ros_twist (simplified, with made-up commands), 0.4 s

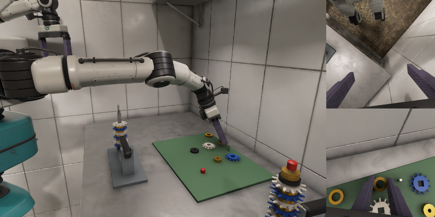R 590 -614 890, 14 -40 -91, -94 -34 0, 31. L 428 107 1200, 0 0 -100, 0 100 0, 128. Base. Camera -247 -697 1272, 88 38 -29, 39 -92 -1

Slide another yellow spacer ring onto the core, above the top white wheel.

right_twist: {linear: {x: -0.075, y: 0.129, z: 0.137}, angular: {x: 0.00, y: 0.00, z: 0.00}}
right_gripper: {position: 0.029}
left_twist: {linear: {x: 0.000, y: 0.000, z: 0.000}, angular: {x: 0.00, y: 0.00, z: 0.00}}
left_gripper: {position: 0.128}
cmd_vel: {linear: {x: 0.000, y: 0.000}, angular: {z: 0.000}}
